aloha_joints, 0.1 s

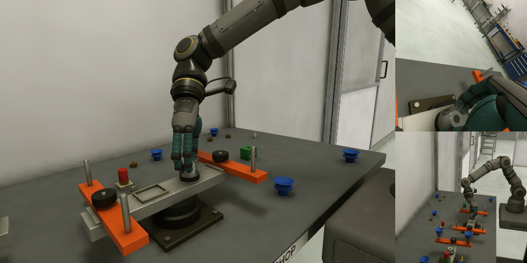R joints -8 27 25 95 28 66 -107, 367 280 99, 0 0 -100, -58 82 -1, 29, tips 12 18 104, 17 59 105, 4 60 105. Torso joints 519. Base. Camera 58 506 247, 76 -61 -23, -63 -77 -6
[-0.145, 0.473, 0.429, 1.651, 0.493, 1.160, -1.876, 0.36, 0.012, 0.018, 0.104, 0.017, 0.059, 0.105, 0.004, 0.060, 0.105, 0.519, 0.000, 0.000, 0.000]

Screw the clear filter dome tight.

[-0.135, 0.242, 0.400, 1.952, 0.697, 0.764, -1.542, 0.18, 0.014, 0.031, 0.101, 0.017, 0.052, 0.104, 0.003, 0.056, 0.104, 0.519, 0.000, 0.000, 0.000]
